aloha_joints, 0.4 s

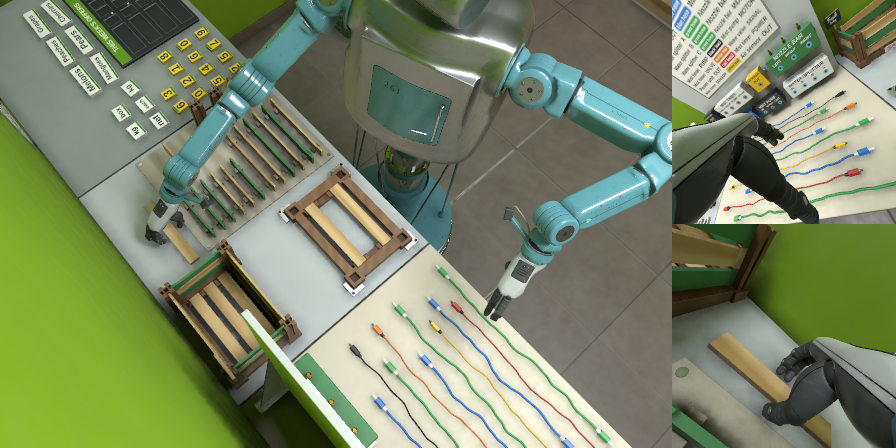R joints 45 28 -23 45 24 -46 20, 613 -429 7, 0 0 -100, 94 -33 0, 43, tips 15 17 125, 24 76 126, 6 76 125. L joints 30 92 -36 127 60 -53 47, 407 389 219, 0 0 -100, -100 0 0, 96, tips 15 12 123, 21 -106 124, 4 -106 125. Torso joints 411. Base. Camera 901 242 1476, -33 -18 -92, -49 87 0
[0.527, 1.610, -0.634, 2.215, 1.040, -0.925, 0.817, 1.00, 0.015, 0.012, 0.123, 0.021, -0.106, 0.124, 0.004, -0.106, 0.125, 0.778, 0.480, -0.406, 0.777, 0.418, -0.804, 0.346, 0.45, 0.015, 0.017, 0.125, 0.024, 0.076, 0.126, 0.006, 0.076, 0.125, 0.411, 0.000, 0.000, 0.000]

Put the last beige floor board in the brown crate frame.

[0.528, 1.607, -0.633, 2.215, 1.040, -0.928, 0.816, 1.00, 0.015, 0.012, 0.123, 0.021, -0.106, 0.124, 0.004, -0.106, 0.125, 0.779, 0.479, -0.407, 0.769, 0.419, -0.800, 0.344, 0.32, 0.015, 0.023, 0.125, 0.024, 0.067, 0.126, 0.006, 0.068, 0.125, 0.411, 0.000, 0.000, 0.000]
